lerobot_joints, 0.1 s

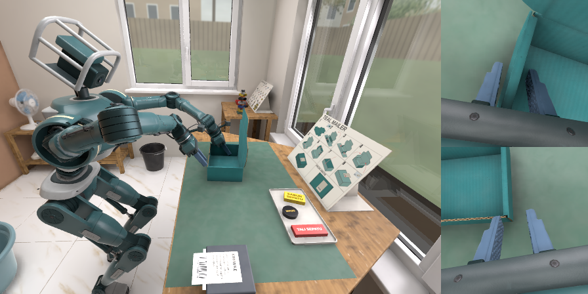R joints 119 34 -117 118 -111 68 -92, 499 -125 893, 58 -4 -81, 0 -100 5, 32. L joints 93 25 -103 79 -116 59 -117, 647 109 815, 56 -3 -83, -4 -100 1, 32. Torso joints 259. Base. Camera 461 -865 1329, 13 89 -44, 99 -13 3
{"right_j1.pos": 118.9, "right_j2.pos": 34.1, "right_j3.pos": -117.2, "right_j4.pos": 118.2, "right_j5.pos": -111.0, "right_j6.pos": 68.1, "right_j7.pos": -91.7, "right_grip.pos": 29, "left_j1.pos": 92.6, "left_j2.pos": 24.8, "left_j3.pos": -102.9, "left_j4.pos": 79.1, "left_j5.pos": -115.5, "left_j6.pos": 59.3, "left_j7.pos": -117.1, "left_grip.pos": 29, "t1.pos": 259.4, "forward.pos": 0.0, "left.pos": 0.0, "turn_left.pos": 0.0}

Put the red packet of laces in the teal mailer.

{"right_j1.pos": 119.0, "right_j2.pos": 34.9, "right_j3.pos": -117.4, "right_j4.pos": 118.5, "right_j5.pos": -111.0, "right_j6.pos": 68.0, "right_j7.pos": -92.2, "right_grip.pos": 29, "left_j1.pos": 97.0, "left_j2.pos": 27.6, "left_j3.pos": -102.0, "left_j4.pos": 87.2, "left_j5.pos": -115.0, "left_j6.pos": 65.1, "left_j7.pos": -113.2, "left_grip.pos": 29, "t1.pos": 259.5, "forward.pos": 0.0, "left.pos": 0.0, "turn_left.pos": 0.0}
